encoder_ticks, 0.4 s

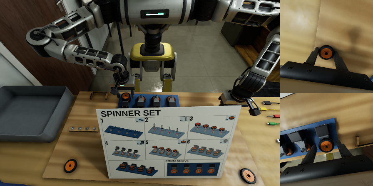R joints 84 45 -108 130 72 -76 88, 303 -142 66, 0 0 -100, 0 -100 0, 64. L joints 85 74 -114 110 -102 64 -141, 359 358 24, -1 0 -100, 0 -100 0, 49. Torso joints 408. Base. Camera 701 -24 593, -62 -6 -78, -5 100 -4
3005,2555,814,3523,2864,1185,3050,64,3010,2891,756,3296,890,2774,440,49,408,0,0,2048

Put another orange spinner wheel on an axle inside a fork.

3014,2559,821,3529,2876,1179,3048,64,3013,2883,761,3330,873,2788,481,39,408,0,0,2048
